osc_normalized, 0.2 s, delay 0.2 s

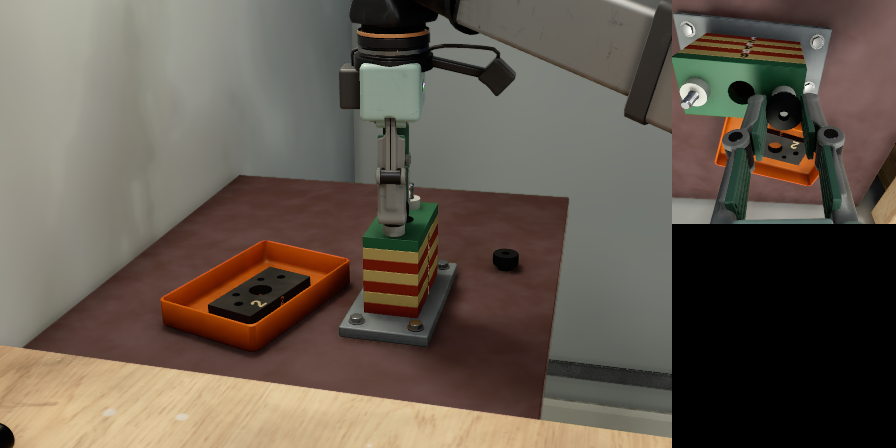R 675 -369 123, 0 0 -100, -15 99 0, 25. Base. Camera 490 371 399, 29 -89 -36, -95 -30 -3

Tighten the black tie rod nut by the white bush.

[0.000, 0.000, 0.000, 0.000, -0.001, -0.667, 0.62, 0.000, 0.000, 0.000]
